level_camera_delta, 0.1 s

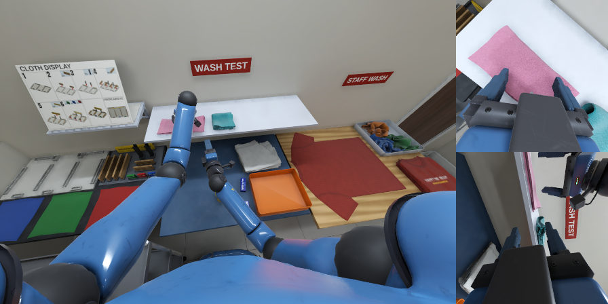R -101 590 497, -27 10 96, -3 -99 10, 54. L -246 547 658, -35 82 45, 79 0 61, 94. Base. Head -6 52. Camera 1761, 0 79 62, 100 0 0

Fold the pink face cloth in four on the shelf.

R500500500 L500506501500500500499 B500500500 E500500
